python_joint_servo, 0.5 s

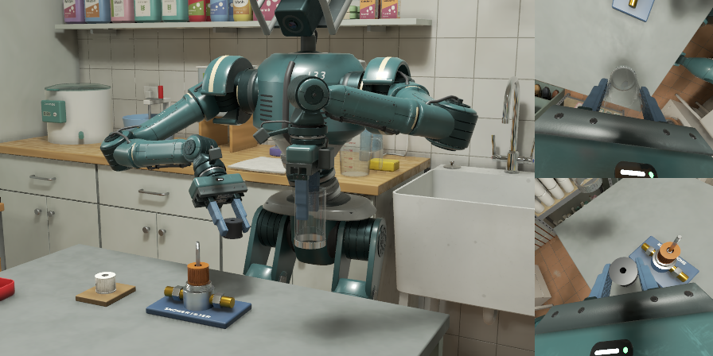R joints 55 38 -73 121 -135 53 24, 430 12 149, 40 63 -67, 85 -53 1, 41. L joints 82 40 -71 90 -97 104 145, 506 210 227, 0 1 -100, -99 -12 0, 56. Torso joints 441. Base. Camera 1613 687 528, -87 -44 -20, -45 89 0
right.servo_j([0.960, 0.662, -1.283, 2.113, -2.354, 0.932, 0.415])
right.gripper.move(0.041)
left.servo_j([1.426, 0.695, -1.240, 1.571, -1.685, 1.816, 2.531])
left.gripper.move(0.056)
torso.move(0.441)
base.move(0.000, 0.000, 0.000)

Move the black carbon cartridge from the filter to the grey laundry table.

right.servo_j([0.815, 0.651, -1.413, 1.915, -2.406, 0.649, 0.213])
right.gripper.move(0.036)
left.servo_j([1.426, 0.696, -1.240, 1.571, -1.686, 1.815, 2.531])
left.gripper.move(0.046)
torso.move(0.442)
